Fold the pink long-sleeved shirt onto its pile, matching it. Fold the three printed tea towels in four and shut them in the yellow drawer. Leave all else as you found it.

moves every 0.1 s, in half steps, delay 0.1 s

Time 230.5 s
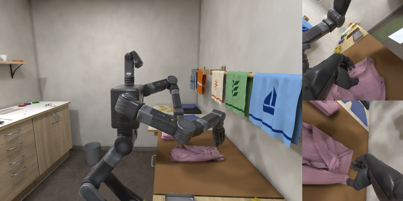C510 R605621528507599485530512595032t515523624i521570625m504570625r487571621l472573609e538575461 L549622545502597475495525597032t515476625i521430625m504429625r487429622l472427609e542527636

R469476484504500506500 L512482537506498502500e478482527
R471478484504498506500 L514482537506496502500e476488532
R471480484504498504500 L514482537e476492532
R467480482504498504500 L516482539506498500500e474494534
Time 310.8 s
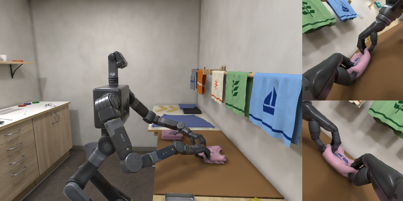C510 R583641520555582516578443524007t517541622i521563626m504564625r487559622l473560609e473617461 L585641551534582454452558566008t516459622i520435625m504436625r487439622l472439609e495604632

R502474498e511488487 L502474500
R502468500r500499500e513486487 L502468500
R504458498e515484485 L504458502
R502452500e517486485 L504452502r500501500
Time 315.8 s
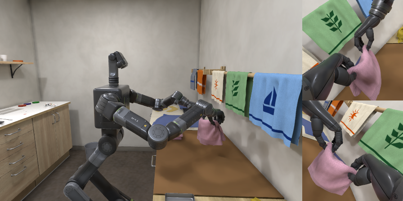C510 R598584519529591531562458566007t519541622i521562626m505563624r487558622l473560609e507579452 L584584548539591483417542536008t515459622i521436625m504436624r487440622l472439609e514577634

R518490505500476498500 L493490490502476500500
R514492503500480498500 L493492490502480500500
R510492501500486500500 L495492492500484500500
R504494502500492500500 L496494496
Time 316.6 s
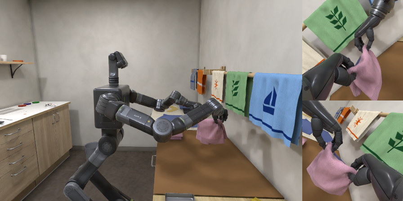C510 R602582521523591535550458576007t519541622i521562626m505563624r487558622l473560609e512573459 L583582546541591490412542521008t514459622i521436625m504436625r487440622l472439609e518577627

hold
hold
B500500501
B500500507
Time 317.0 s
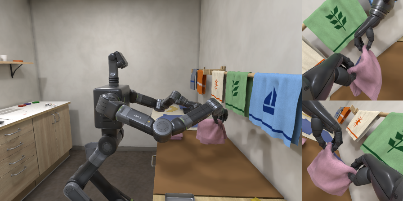C510 R602582521523591535550458576007t519541622i521562626m505563624r487558622l473560609e512573459 L583582546541591490412542521008t514459622i521436625m504436625r487440622l472439609e518577627

B500500517
B500500529
B500500539
B500500549
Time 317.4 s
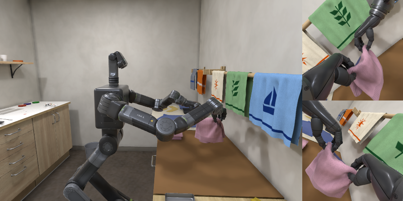C510 R603582530521591537546458578007t519541622i521562626m505563624r487558622l473560609e516573463 L582582555542591493411542516008t514459622i521436625m504436625r487440622l472439609e514577630

B500500559
B500500567
B500500573
B500500576
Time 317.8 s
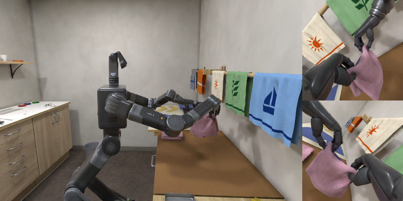C510 R603582559515591540531458585006t519541622i521562626m505562624r487558622l473560609e528573476 L578582580542591500409542500008t514459622i521436625m504436625r487440622l472439609e499577641

B500500580
B500500583
B500500584
B500500581
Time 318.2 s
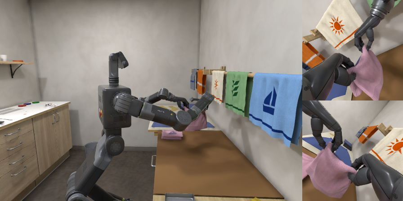C510 R595582597505591542510458590006t519541622i521562626m505562624r487558622l473560609e541573498 L566582611541591510412542479008t513459622i521436625m504436625r487440622l472439609e475577652

B500500580
B500500574
B500500569
B500500562
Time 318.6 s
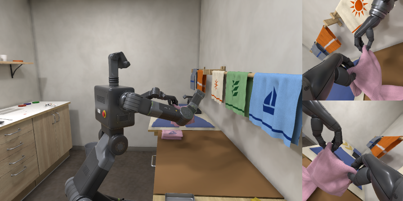C510 R579582630495591542490458590006t519541622i521562626m505562624r487558622l473560609e549573523 L548582638538591519419542460008t513459622i521436625m504436625r487440622l472439609e449577658

B500500553
B500500544
B500500533
B500500522
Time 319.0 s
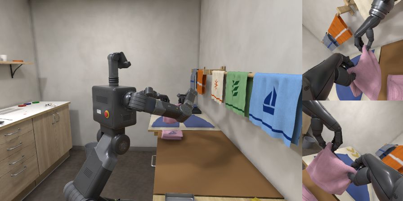C510 R565582650489591541477458588006t520541622i521562626m505562624r487558622l473560609e551573540 L533582652535591524426542448008t513459622i521436625m504436625r487440622l472439609e431577658

B500500512
hold
hold
hold
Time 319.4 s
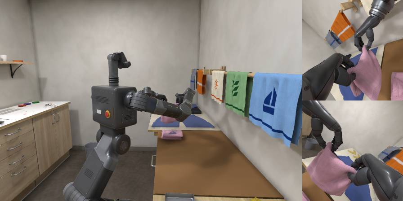C510 R562582654488591541474458587006t520541622i521562626m505562624r487558622l473560609e551573545 L530582655534591525427542446008t513459622i521436625m504436625r487440622l472439609e426577657

hold
hold
hold
hold
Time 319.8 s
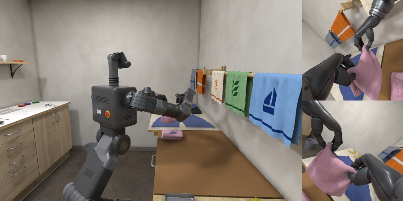C510 R562582653488591541474458587006t520541622i521562626m505562624r487558622l473560609e551573545 L530582655534591525427542446008t513459622i521436625m504436625r487440622l472439609e426577657

hold
hold
hold
hold
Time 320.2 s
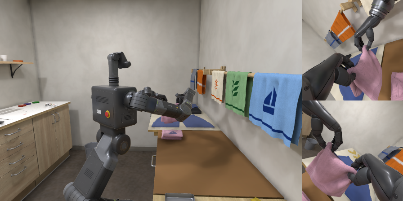C510 R562582653488591541475458587006t520541622i521562626m505562624r487558622l473560609e551573545 L530582655534591525427542446008t513459622i521436625m504436625r487440622l472439609e426577657

hold
hold
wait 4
R499504499 L499506499
R499512499 L499514501
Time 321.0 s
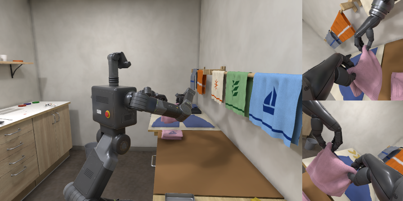C510 R562582653488591541474458587006t520541622i521562626m505562624r487558622l473560609e551573545 L530582655534591525427542446008t513459622i521436625m504436625r487440622l472439609e426577657

R500524500 L499524501
R499530501 L500528503
R500534500 L500534503
R500538500 L500540503
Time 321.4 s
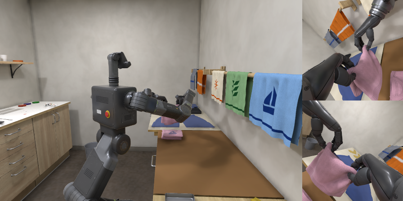C510 R562586654488591541474458587006t520541622i521562626m505562624r487558622l473560609e550575545 L530586656534591525427542446008t513459622i521436625m504436625r487440622l472439609e425579657

R501542499 L499542499
R499542499 L500542497
R497542491 L497542491
R496542484503500500500 L497542486501500499500
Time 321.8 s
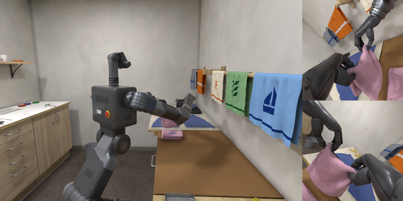C510 R563594654488591541474458587006t520541622i521562626m505562624r487558622l473560609e549579545 L530594656534591525427542446008t513459622i521436625m504436625r487440622l472439609e424584655

R498538474 L496540476503500497500
R498534469504500502500 L496534470e495520489
R497526462504500502500 L497526462502500496500e497518489
R497522459504500502500 L495520457503500494500
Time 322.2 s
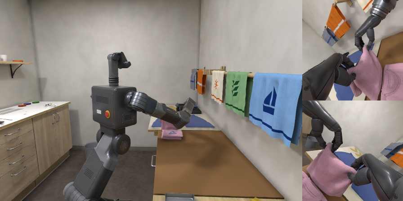C510 R562602650488590542475456586006t520541622i521562626m505562624r487558622l473560609e548585540 L530602653535590526428544447008t513459622i521436625m504436625r487440622l472439609e422588653

R497516453504500502500 L494518453503500494500
R495514452504500502500 L495516452504500496500
R495514452507498502500 L495514452504500496500
R497516453 L494516453
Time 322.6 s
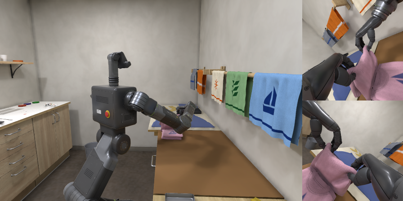C510 R562606642487588545475453585006t520541622i521562626m505562624r487558622l473560609e548590531 L529606644538588528429547448008t513459622i521436625m504436625r487440622l472439609e422593650

R495518455504500502500 L494518453502500496500
R494518456504500502500 L494518456502500496500
R495518457504500502500 L495518457503500494500
R495518457504500502500 L494518459
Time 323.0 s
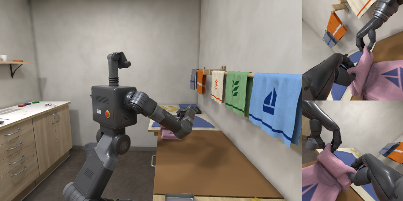C510 R561610633486586548476450583006t520541622i521563626m505562624r487558622l473560609e547596519 L529610635540587530430550449008t513459622i521436625m504436625r487440622l472439609e424598645

R497518462504500502500 L495518463503500497500e507516485
R495516469e498510466 L495514469503500497500e506512489
R496512476 L496512473e506510489
R496506482501500501500 L496508482
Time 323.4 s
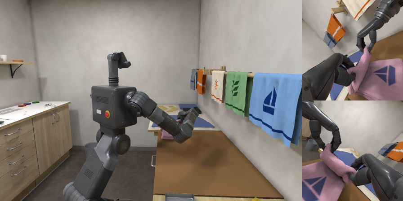C510 R561614626486585550476448582006t520541622i521563626m505562624r487558622l473560609e546598514 L529613629542585531431552450008t513459622i521436625m504436625r487440622l472439609e425601643

R497504489 L497504489
hold
hold
hold
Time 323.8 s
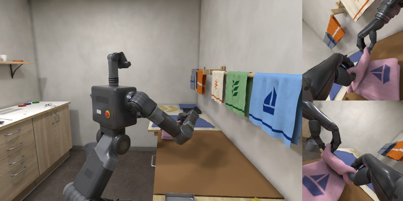C510 R561615624485585551477447582006t520541622i521563626m505562624r487558622l473560609e546599511 L528615626542585531431553450008t513459622i521436625m504436625r487440622l472439609e425602641

R497496500
L496498501
R496494501 L494498503
R494494503
hold
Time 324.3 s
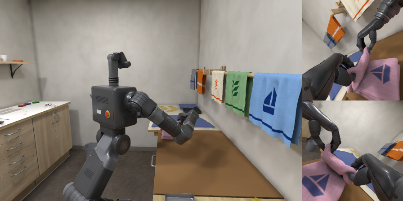C510 R561615624485585551477447582006t520541622i521563626m505562624r487558622l473560609e546599511 L528615626542585531431553450008t513459622i521436625m504436625r487440622l472439609e425602641

hold
hold
R499502493501498499500 L497500494501500499500
R497504486 L497504489
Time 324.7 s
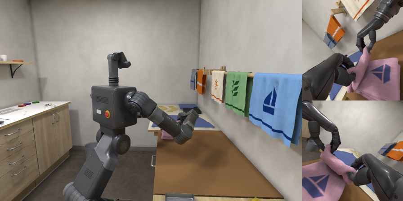C510 R560614624485585551477447582006t520541622i521563626m505562624r487558622l473560609e546598511 L528615626542585531431553450008t513459622i521436625m504436625r487440622l472439609e425602641

R498510477503500500500 L498510477500500497500
R496512473 L498512472500500497500
R496516470503500500500 L498516469502500496500
R499516470503500500500 L496516470
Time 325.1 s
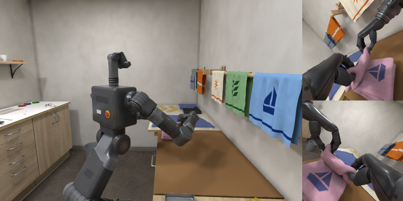C510 R560617620485584552476446581006t520541622i521563626m505562624r487558622l473560609e545600508 L528617622543584532432554450008t513459622i521436625m504436625r487440622l472439609e425604639

R498518472 L496520473503500497500
R496520473501500501500 L496518473
R496520473503500500500 L496520473503500497500
R498522474 L495522474e503510486
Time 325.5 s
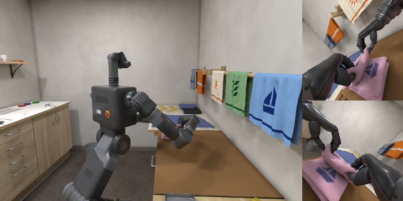C510 R560621615484583553477444580006t520541622i521563626m505562624r487558622l473560609e543602503 L528621617545583533433556451008t513459622i521436625m504436625r487440622l472439609e426607636

R498522477503500500500 L495524477
R498522480 L496522479500500497500
R498520483501500501500 L496520482500500497500
R497516486 L496516487
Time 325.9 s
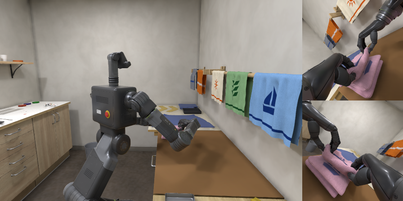C510 R560625611484582555477443579006t520541622i521563626m505562624r487558622l473560609e540604499 L528625613546582534434557451008t513459622i521436625m504436625r487440622l472439609e426609633

L496508493
hold
hold
hold
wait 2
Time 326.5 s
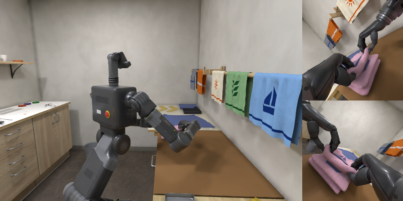C510 R560627609484582555477443579006t520541622i521563626m505562624r487558622l473560609e539605498 L528627611546582534434557452008t513459622i521436625m504436625r487440622l472439609e425610631

hold
R499500501
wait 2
R497496500
hold
